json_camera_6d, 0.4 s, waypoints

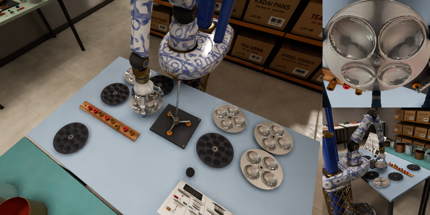R -74 -31 839, 4 59 81, 82 45 -36, 142, tips 0 -85 144, 75 44 143, -73 43 144. Base. Camera 1515, -3 -58 -82
{"arm": {"position": [-0.074, -0.031, 0.839], "rotation": [0.573, -0.674, 0.467, 0.819, 0.445, -0.363], "gripper": 0.142, "thumb": [0.000, -0.085, 0.144], "index": [0.075, 0.044, 0.143], "middle": [-0.073, 0.043, 0.144]}, "base": [0.000, 0.000, 0.000]}

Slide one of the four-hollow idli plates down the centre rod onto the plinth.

{"arm": {"position": [-0.068, -0.085, 0.751], "rotation": [0.495, -0.715, 0.493, 0.868, 0.383, -0.316], "gripper": 0.140, "thumb": [0.000, -0.076, 0.146], "index": [0.067, 0.039, 0.146], "middle": [-0.065, 0.037, 0.147]}, "base": [0.000, 0.000, 0.000]}
